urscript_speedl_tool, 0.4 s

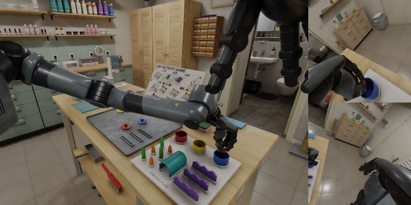R 133 55 202, 0 100 -1, 99 0 12, 96, tips 17 -13 122, 29 106 123, 6 107 125, -18 107 121. L 242 375 485, -1 100 -1, -93 -1 -37, 5, tips 17 -36 123, 25 -63 125, 6 -52 123, -13 -42 58. Camera 1319, -1 38 93, 100 1 0

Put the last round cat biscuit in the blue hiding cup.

speedl(in_tool([-0.002, 0.002, 0.002, 0.00, 0.00, 0.00]), a=5) # right
rq_move(0) # right
set_thumb([0.000, 0.000, 0.000]) # right
set_index([0.000, 0.000, 0.000]) # right
set_middle([0.000, 0.000, 0.000]) # right
set_ring([0.000, 0.000, 0.000]) # right
speedl(in_tool([-0.001, -0.001, 0.004, 0.00, 0.00, 0.00]), a=5) # left
rq_move(255) # left
set_thumb([0.000, 0.000, 0.000]) # left
set_index([0.000, 0.000, 0.000]) # left
set_middle([0.000, 0.000, 0.000]) # left
set_ring([0.000, 0.000, 0.000]) # left
